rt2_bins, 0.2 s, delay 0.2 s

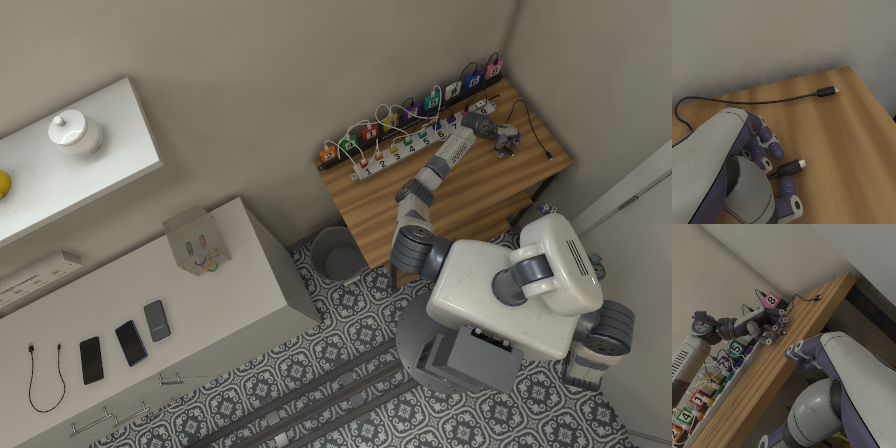R 416 -86 842, -4 100 2, 100 3 1, 96, tips 15 -12 123, 21 106 124, 4 106 125, -13 107 122, -28 104 102. L 641 78 824, -22 -38 -90, -87 50 0, 10, tips 18 -29 106, 17 -65 108, 6 -43 74, -10 -40 66, -21 -39 59. Base. Camera -201 157 2256, 23 25 -94, 42 -90 -13

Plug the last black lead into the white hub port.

0 128 128 128 128 128 128 0 128 128 128 128 128 128 128 128 128 128 128 128 128 128 128 128 128 128 128 128 128 228 128 128 128 128 128 128 128 128 128 128 128 128 128 128 128 128 128 128
